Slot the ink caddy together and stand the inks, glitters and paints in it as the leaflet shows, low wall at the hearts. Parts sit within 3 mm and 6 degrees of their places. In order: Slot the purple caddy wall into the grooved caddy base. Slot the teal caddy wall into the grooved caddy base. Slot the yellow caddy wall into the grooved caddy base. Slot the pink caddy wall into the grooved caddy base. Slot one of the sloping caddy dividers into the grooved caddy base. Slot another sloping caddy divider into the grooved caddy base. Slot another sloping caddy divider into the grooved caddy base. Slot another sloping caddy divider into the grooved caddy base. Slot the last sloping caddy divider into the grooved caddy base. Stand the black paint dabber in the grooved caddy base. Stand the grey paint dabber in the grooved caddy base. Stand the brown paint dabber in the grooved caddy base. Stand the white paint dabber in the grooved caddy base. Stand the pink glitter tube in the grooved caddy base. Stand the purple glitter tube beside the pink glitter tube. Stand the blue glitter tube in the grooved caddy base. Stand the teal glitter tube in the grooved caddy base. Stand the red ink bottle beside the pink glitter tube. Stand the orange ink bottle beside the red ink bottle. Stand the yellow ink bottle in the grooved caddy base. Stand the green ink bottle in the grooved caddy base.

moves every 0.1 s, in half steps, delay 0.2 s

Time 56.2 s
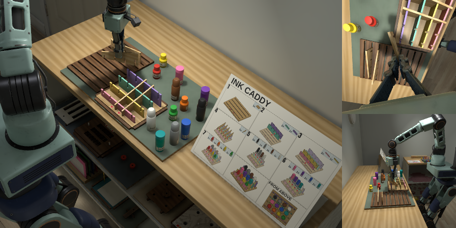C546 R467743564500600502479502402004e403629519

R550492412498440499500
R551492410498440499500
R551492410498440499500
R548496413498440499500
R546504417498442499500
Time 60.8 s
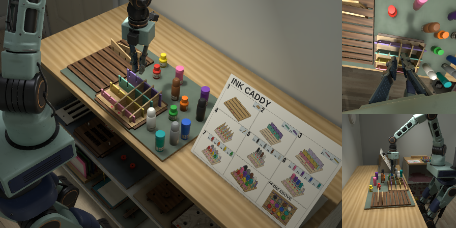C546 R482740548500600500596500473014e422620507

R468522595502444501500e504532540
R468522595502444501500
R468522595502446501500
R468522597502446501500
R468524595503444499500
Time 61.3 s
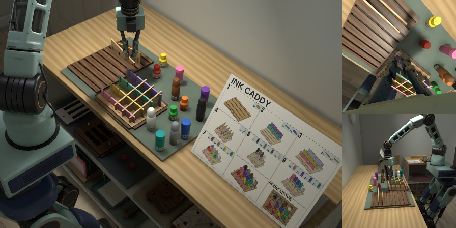C546 R473746575499600500597501526014e424630519

R468528595503444499500
R473530584502452501500e504554540
R479530562502466501500
R486522537502480501500
R494510515
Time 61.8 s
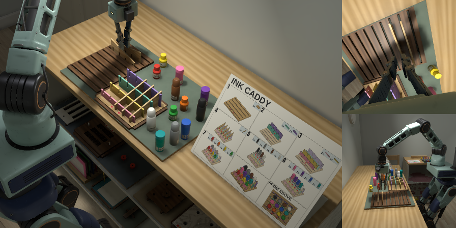C546 R465754598499600500575501566014e425644530

R501502503
hold
hold
R500512500503500499500
R500524500
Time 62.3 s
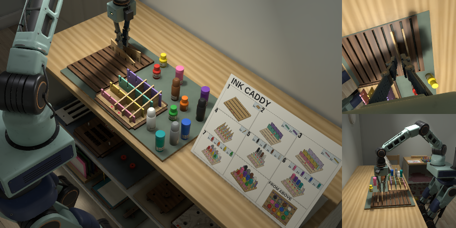C546 R464755600499600501572500569014e426646531

R498534499501502498500
R500538500
R500532500
R500524500
hold
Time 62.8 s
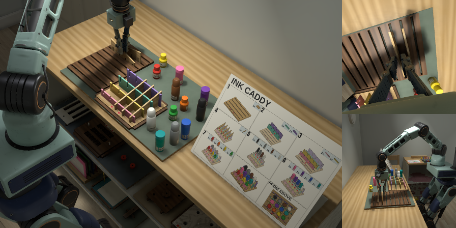C546 R464763600500600501573499568014e426649533

hold
R500500500
R500500500500500500486
hold
hold
hold
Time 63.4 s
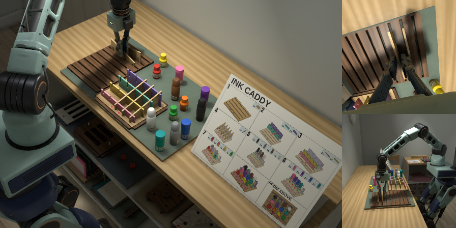C546 R464765600500600502573499568012e426650534

hold
hold
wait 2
R501472498
R501442496500502500500
R503420482500512500500
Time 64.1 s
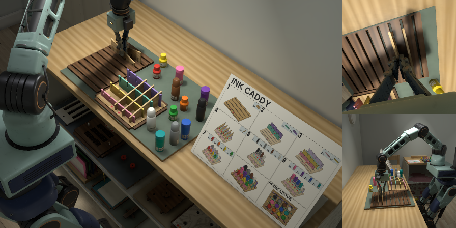C546 R464764600500600501573499568004e426648533

R503422463500528500500e479444464
R505434442499548502500e472442460
R505454429499562502500
R508472422499566502500
R508484417497568501500
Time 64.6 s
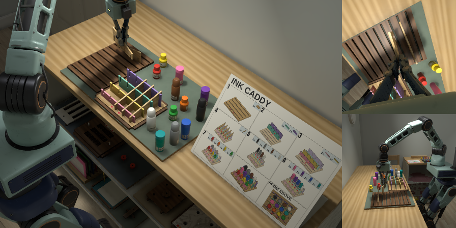C546 R465745590500600502589499546004e421633523

R509492414498568499500
R507498415498568499500
R507498415497568501500e479474471
R509498414499568502500e481476471
R508500416499568502500
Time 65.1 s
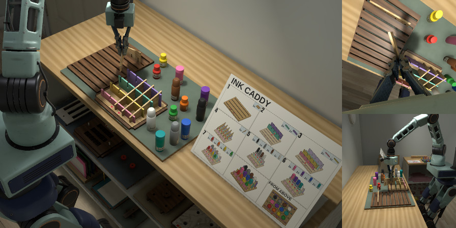C546 R467742567501600502598500482004e415623512

R508504417497566501500
R506510427498554499500
R506514445498538499500
R502510471498520499500
R501504492
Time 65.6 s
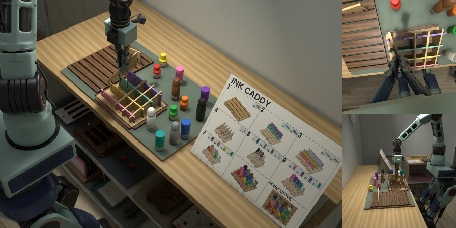C546 R469744545501600502573501431004e413618505

hold
hold
R500506500
R500512500
R503518499499500502500
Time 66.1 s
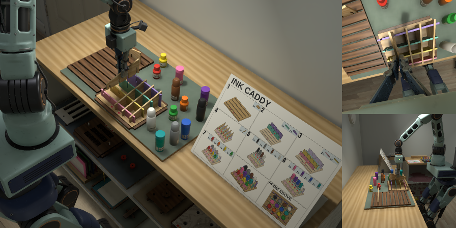C546 R469745543501600501569500427004e413618506

R502524501
R500532500500500500500
R498538499
R500534500
R500530500
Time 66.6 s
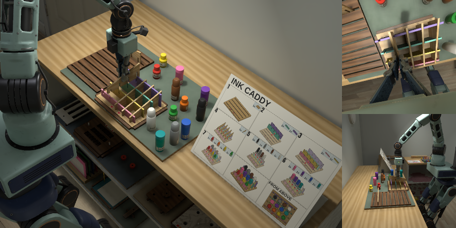C546 R470752543500600500569500427004e415621510

R500524500
R500520500
R500520500
R500520500e501512515
R500516500
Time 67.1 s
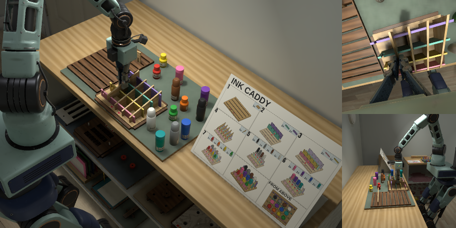C546 R470759543500600501569500427004e418624514

R500512500
R500508500
hold
hold
R500502500500500500510
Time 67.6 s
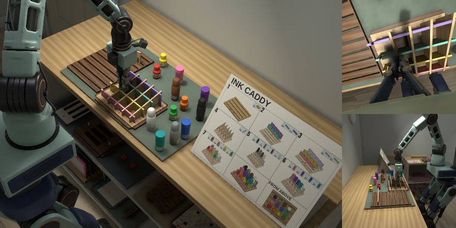C546 R470762543500600501569500427004e418626516

R500502500500500500508
hold
hold
R500480500
R500448500
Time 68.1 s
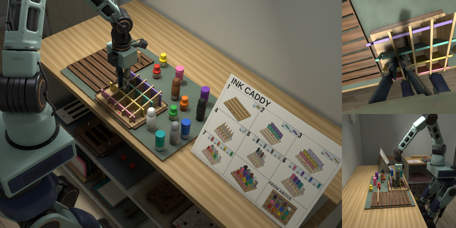C546 R470762543500600501569500427014e418626516

R500422506500504500500
R499410519500510500500
R501426543500528500500
R500464575499554502500e469528536
R500496596497568501500
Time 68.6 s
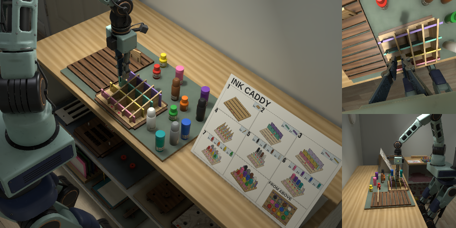C546 R470743548501600502561501420014e412619508

R499512604498572499500
R499516600500572500500
R499516598502572501500
R500516601503572499500
R500518603503572499500e499578553
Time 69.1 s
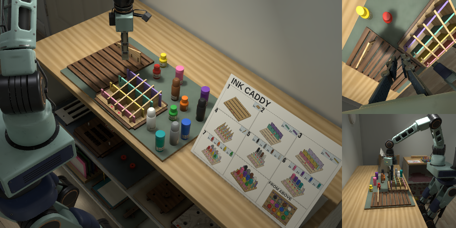C546 R469745574500600500498500400014e407637526

R500518601503572499500e509582550
R500520601502572501500e520580544
R500530585504562501500e525572535
R501542560503546499500
R502536535503528499500
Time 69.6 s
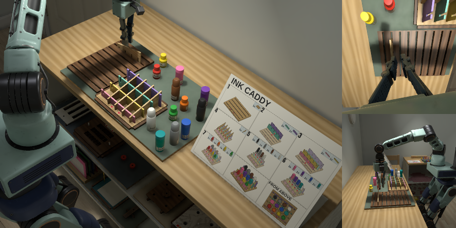C546 R469751601499600500438499422014e411659539

R501518515
hold
R501500498502500501500
hold
R502506501
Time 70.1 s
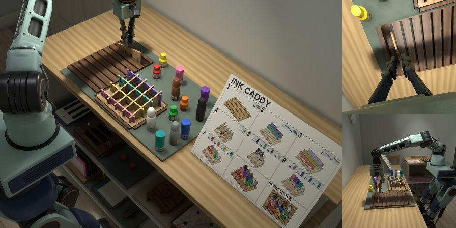C546 R469755605500600501428500430014e413664541

R503516499501502498500
R503528499
R500536500
R502536501
R500528500
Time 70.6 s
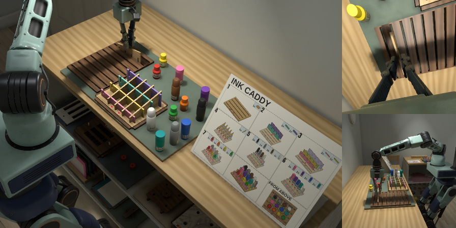C546 R470761605500600501428501431014e413666542

R500516500
hold
hold
R501500498500500500486
hold
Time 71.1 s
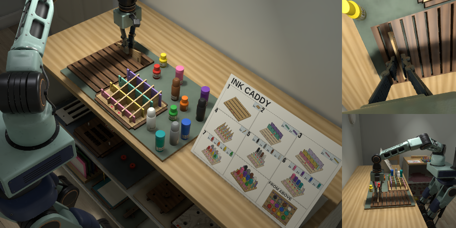C546 R470765605500600501428501431014e413668542

R500500500
hold
hold
hold
R500470500
R500440496500498500500
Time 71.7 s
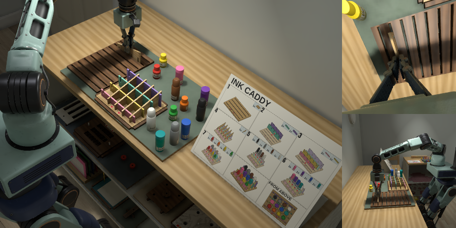C546 R470765605500600501428501431004e413668542

R498422482500488500500e487452484
R494424464499472502500e479442477
R492436448499454502500
R491452433498438499500
R490472424498432499500
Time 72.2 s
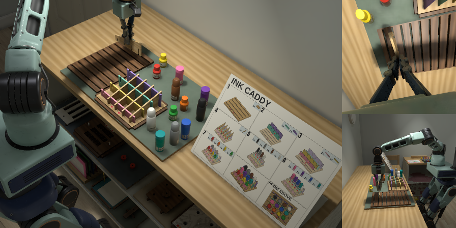C546 R469748600500600502439501421004e409654537

R489484421498432499500
R491492417498430499500e487438455
R489496417498430499500e492444454
R490498419498432499500e499444452
R490498419498432499500e506444449
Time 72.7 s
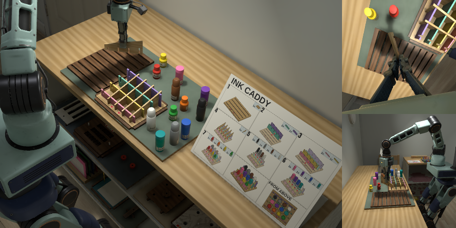C546 R466742578500600502499502400004e405635524

R489500417498432499500e512448447
R490502419498434499500e513454447
R490508430497444501500
R493514446497460501500
R496512471498478499500
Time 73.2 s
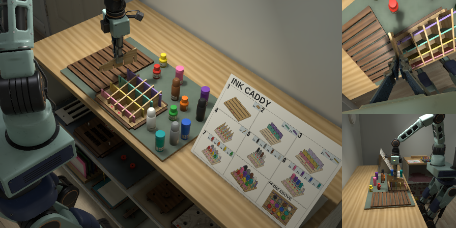C546 R463743556500600502558502419004e408621509

hold
hold
hold
R503504499
R503510499
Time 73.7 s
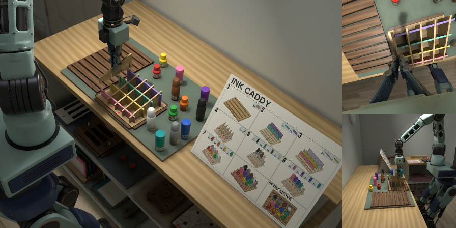C546 R463745551500600501569501428004e408620508

R500518500
R500524500
R500532500
R500538500
R500536500
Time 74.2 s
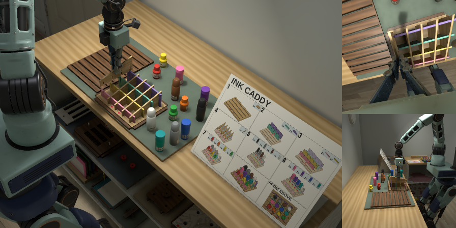C546 R463749551500600501569501427004e410622511

R500530500
R500524500
R500520500
R500520500
R500518500
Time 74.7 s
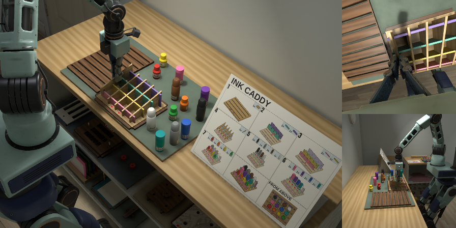C546 R463758551500600501569501427004e412625515

R500516500
R500514500
hold
hold
R500500500497500501510
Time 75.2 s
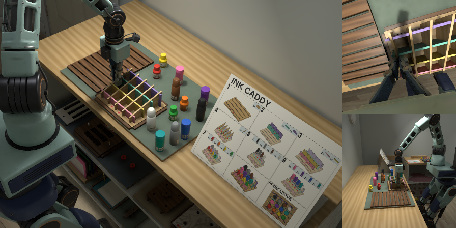C546 R463762551500600501569501427004e413627517

R500500500497500501508
R500502500500500500500
hold
R500494500e492500499
R500470500
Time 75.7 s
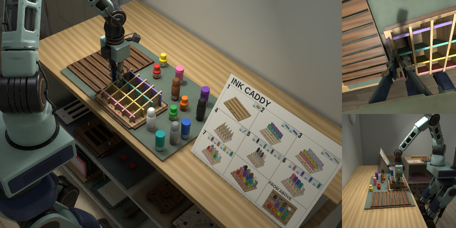C546 R463762551500600500569500427014e413628518

R500442500
R508420495
R521412491
R543422482
R566442473500500500507e522486482
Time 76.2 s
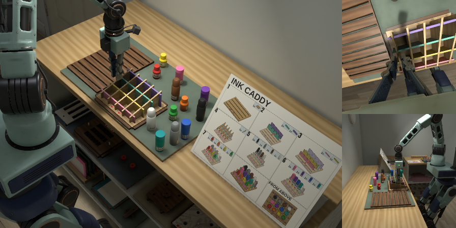C546 R464748550500600501569501427014e410620508

R584466465
R591484464500500500514
R594498461
R593504463498502499508
R591506462
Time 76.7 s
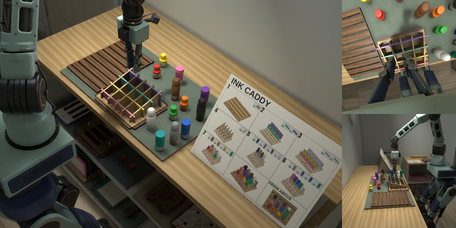C546 R485737541500600501569501427028e421619507

R594506461500500500507e558526516
R592506460e559526514
R591506462e563526509
R593506463e564528505
R591506462e566532501
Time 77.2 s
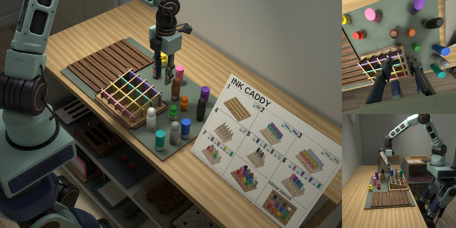C546 R510738530499600501568501427041e438626511

R591508462e567534498
R587512462e566536495
R571516469
R550518480
R527512491
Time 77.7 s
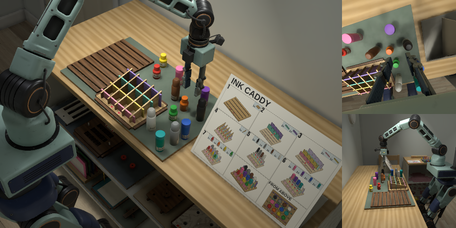C546 R535741520499600500568501427041e457636510

hold
hold
hold
hold
hold
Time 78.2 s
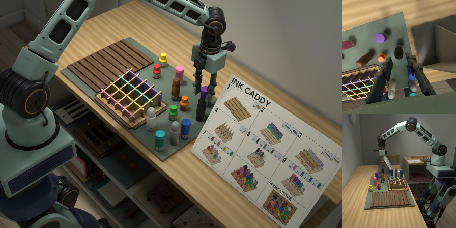C546 R540743518500600501568501427041e460638510

R502512501501500498500
R502524501
R502534501
R502538501
R501534498
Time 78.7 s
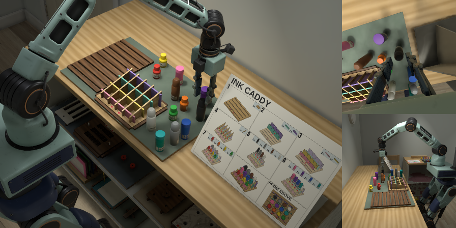C546 R540748518500600501568500427041e461640511

R501522498
R500510500
R500504500
hold
R500500500500498500460
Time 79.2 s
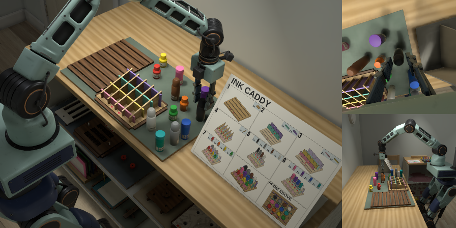C546 R540753518501600501568500427041e462642511

hold
hold
hold
hold
hold
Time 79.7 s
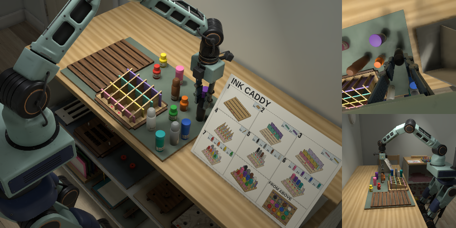C546 R540753518501600501569500428027e462642511

R500494500
R498470499
R495444502e478476496
R481424510e465466497
R464418521
R444434530
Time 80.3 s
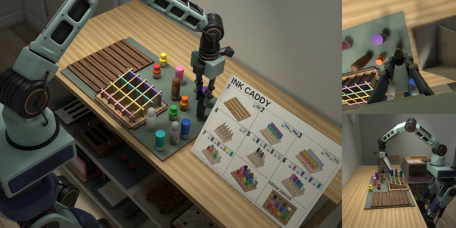C546 R539745518501600501569500428027e458637510

R428454539
R418474542
R412486546
R414494547e435478503
R414496547
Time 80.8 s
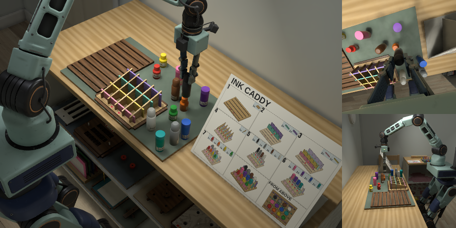C546 R521731528501600501569500428027e440625509

R412498546
R412496546
R412498546
R412498546
R412500546e448492497
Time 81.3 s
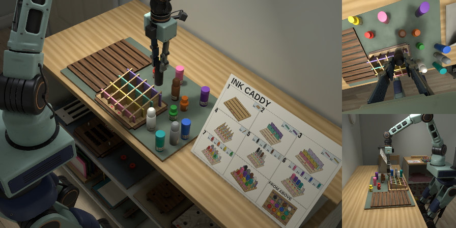C546 R497730541501600501569500428027e424620507

R417504544e451498501
R433510537e465500502
R452514525500500500500e478502502
R475510514e490502503
hold
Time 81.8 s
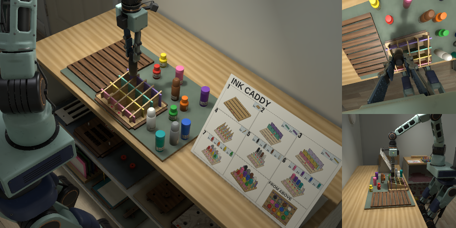C546 R475731553501600501569500428027e412619507

hold
hold
R500504500
R503510499498502499500
R503518499
